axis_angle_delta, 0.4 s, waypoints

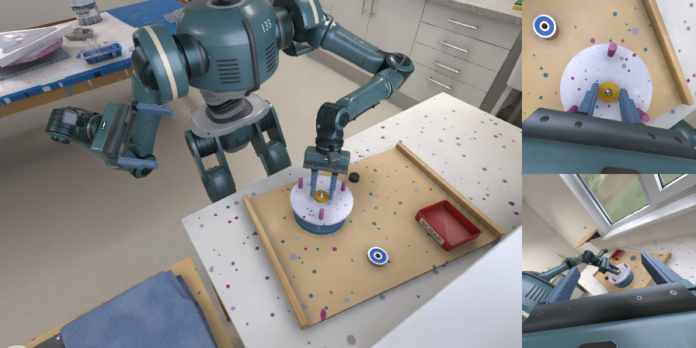R 279 -304 350, 66 75 -8, 67 -63 -41, 110. L 427 25 99, 25 -28 -93, -75 -66 -1, 37. Base. Camera 809 -357 722, -62 33 -72, 52 85 -6

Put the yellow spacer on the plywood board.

right position: 6.5 1.5 -4.3; rotation: -0.91 0.36 0.23 12.3; gripper: 5.9
left position: 0.2 0.5 3.4; rotation: -0.17 0.34 0.93 0.8; gripper: 2.6
base: 0.0 0.0 0.0
